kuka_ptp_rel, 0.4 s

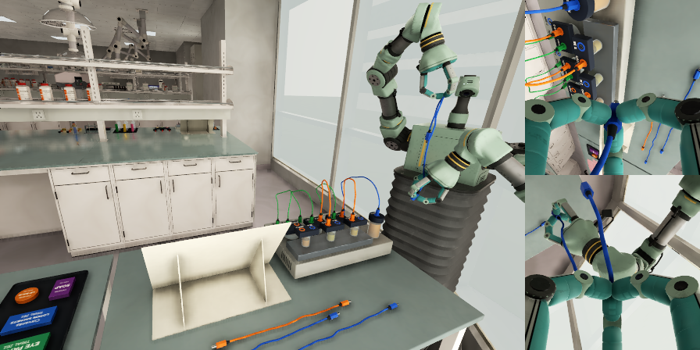R joints 141 6 -98 56 -67 123 91, 396 59 645, -14 39 -91, -30 86 42, 0, tips 0 -9 133, 6 4 133, -6 3 133. L joints 73 33 -48 120 -130 116 153, 446 57 327, 14 -50 -86, -30 80 -52, 8, tips 0 13 132, 9 -5 132, -12 -6 131. Torso joints 417. Base. Camera 1329 364 658, -58 -74 -33, -79 61 4

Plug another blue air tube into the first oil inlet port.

R: PTP_REL {A1 -0.05, A2 0.08, A3 -0.01, A4 0.07, A5 0.00, A6 -0.03, A7 -0.01}
R: GRIP(12.9)
L: PTP_REL {A1 0.01, A2 -0.05, A3 -0.05, A4 -0.10, A5 -0.02, A6 -0.01, A7 -0.04}
L: GRIP(0.0)
SET_base({forward -4.7, left -16.2, turn_left -0.87})
